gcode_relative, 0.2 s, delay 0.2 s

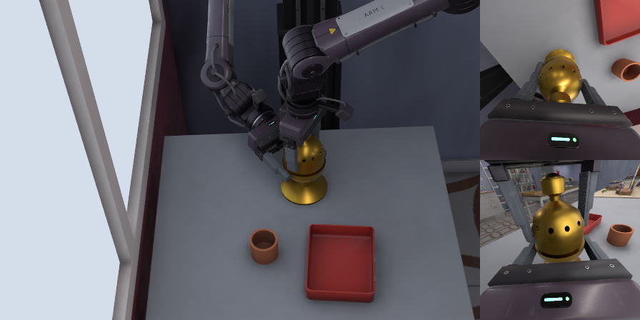R 392 -37 926, 77 62 -17, 63 -78 0, 89. L 393 -36 966, 0 0 -100, 86 -51 0, 83. Camera 1510 -74 2175, -67 -6 -74, -1 100 -7

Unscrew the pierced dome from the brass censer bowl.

T1 G91 G1 X0.0 Y0.0 Z0.0 A0.0 B0.0 C0.0 S79.0
T2 G91 G1 X0.3 Y-0.1 Z0.1 A0.0 B0.0 C25.1 S72.0
